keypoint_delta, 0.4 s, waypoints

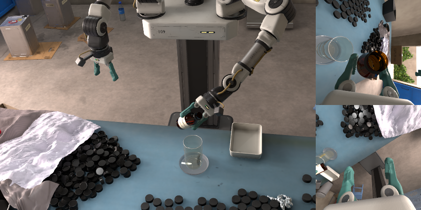R -261 693 1059, 0 100 0, -84 0 54, 72. L 29 827 924, -79 50 -35, -60 -73 32, 46. Camera 1730, -6 63 78, 99 10 0

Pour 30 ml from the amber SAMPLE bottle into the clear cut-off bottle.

R499500500 L467549491487447529445451542
